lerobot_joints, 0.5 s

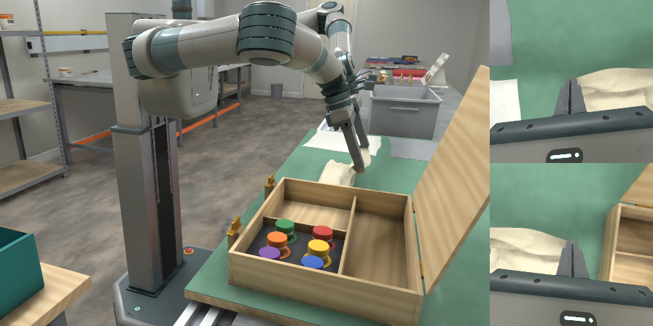R joints 101 28 -110 112 -110 71 -91, 641 -102 99, 38 0 -92, 0 -100 0, 2. L joints 109 25 -121 111 -107 62 -88, 645 103 98, 38 0 -92, 1 -100 0, 2. Torso joints 669. Base. Camera 670 -1105 447, -32 88 -35, 94 34 1
{"right_j1.pos": 101.0, "right_j2.pos": 28.4, "right_j3.pos": -110.1, "right_j4.pos": 112.1, "right_j5.pos": -110.4, "right_j6.pos": 70.7, "right_j7.pos": -91.1, "right_grip.pos": 1, "left_j1.pos": 108.5, "left_j2.pos": 24.8, "left_j3.pos": -120.7, "left_j4.pos": 111.1, "left_j5.pos": -106.8, "left_j6.pos": 61.7, "left_j7.pos": -88.1, "left_grip.pos": 1, "t1.pos": 669.0, "forward.pos": 0.0, "left.pos": 0.0, "turn_left.pos": 0.0}

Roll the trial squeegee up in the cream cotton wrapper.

{"right_j1.pos": 101.0, "right_j2.pos": 28.9, "right_j3.pos": -110.9, "right_j4.pos": 117.7, "right_j5.pos": -116.0, "right_j6.pos": 72.3, "right_j7.pos": -84.8, "right_grip.pos": 0, "left_j1.pos": 109.0, "left_j2.pos": 25.3, "left_j3.pos": -121.7, "left_j4.pos": 116.9, "left_j5.pos": -113.5, "left_j6.pos": 62.9, "left_j7.pos": -80.5, "left_grip.pos": 0, "t1.pos": 669.5, "forward.pos": 0.0, "left.pos": 0.0, "turn_left.pos": 0.0}
